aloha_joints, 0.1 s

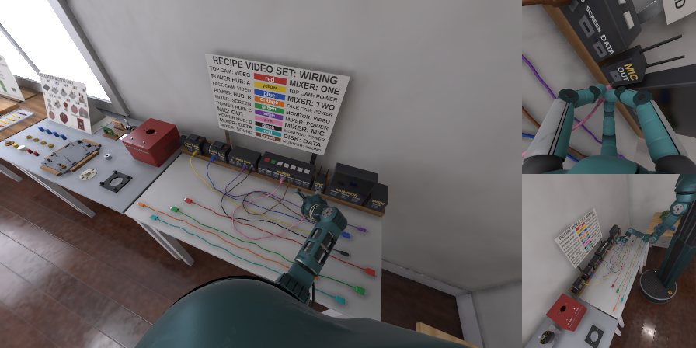R joints 55 18 81 43 -77 26, 484 -398 78, 65 -55 -52, -36 -83 42, 1, tips 0 -13 152, 1 1 146, -11 6 152. Torso joints 753. Base. Head -18 50. Camera 104 -24 794, 61 -20 -76, -30 -95 0
[0.965, 0.307, 1.421, 0.750, -1.352, 0.448, 0.01, 0.000, -0.013, 0.152, 0.001, 0.001, 0.146, -0.011, 0.006, 0.152, 0.753, 0.000, 0.000, 0.000, -0.308, 0.869]

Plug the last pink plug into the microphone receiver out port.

[0.962, 0.312, 1.412, 0.749, -1.347, 0.447, 0.00, 0.000, -0.002, 0.147, -0.001, -0.001, 0.145, 0.002, -0.004, 0.144, 0.753, 0.000, 0.000, 0.000, -0.308, 0.869]
